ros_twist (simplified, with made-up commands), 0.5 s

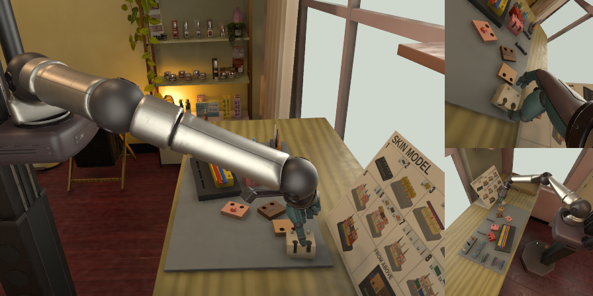R 686 -170 74, 21 -3 -98, 13 99 0, 63, tips 15 8 124, 24 86 125, 7 86 125, -10 40 66, -22 39 59. Base. Camera 516 -834 615, -1 90 -43, 100 -1 -4

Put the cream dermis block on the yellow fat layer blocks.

twist: {linear: {x: -0.002, y: 0.002, z: -0.059}, angular: {x: 0.00, y: 0.00, z: 0.02}}
gripper: {position: 0.057}
thumb: {thumb_x: 0.000, thumb_y: 0.010, thumb_z: 0.000}
index: {index_x: 0.000, index_y: -0.010, index_z: 0.000}
middle: {middle_x: 0.000, middle_y: -0.010, middle_z: 0.000}
ring: {ring_x: 0.000, ring_y: 0.000, ring_z: 0.000}
little: {little_x: 0.000, little_y: 0.000, little_z: 0.000}
cmd_vel: {linear: {x: 0.000, y: 0.000}, angular: {z: 0.000}}
